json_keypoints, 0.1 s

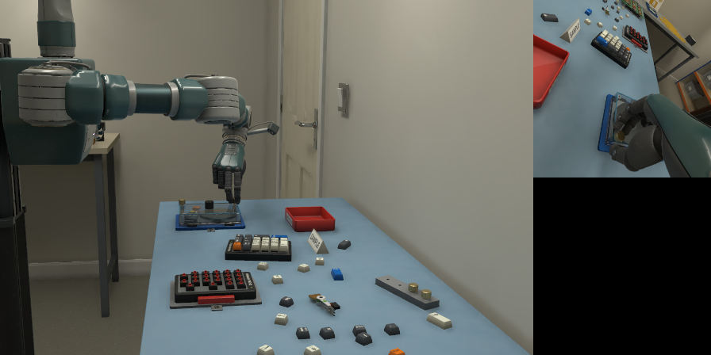R 443 156 904, 1 -1 -100, -30 -95 0, 21, tips 15 29 125, 24 64 125, 6 64 125, -10 40 66, -22 39 60. Base. Camera 297 -1285 1246, 15 97 -20, 99 -15 1
{"arm": {"points": [441.9, 156.4, 1024.2, 449.0, 175.2, 904.1, 436.9, 136.3, 904.2], "thumb": [14.8, 28.6, 124.6], "index": [24.3, 64.2, 125.4], "middle": [5.9, 64.5, 125.1], "ring": [-9.8, 40.0, 65.7], "little": [-21.5, 39.4, 59.5]}, "base": [0.0, 0.0, 0.000]}

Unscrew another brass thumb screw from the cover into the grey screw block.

{"arm": {"points": [443.6, 155.6, 1024.6, 458.6, 169.9, 904.7, 429.9, 141.1, 904.5], "thumb": [14.7, 28.7, 124.5], "index": [24.2, 64.2, 125.4], "middle": [6.7, 65.3, 125.1], "ring": [-9.9, 40.2, 65.5], "little": [-20.8, 39.5, 59.1]}, "base": [-0.1, 0.0, 0.000]}
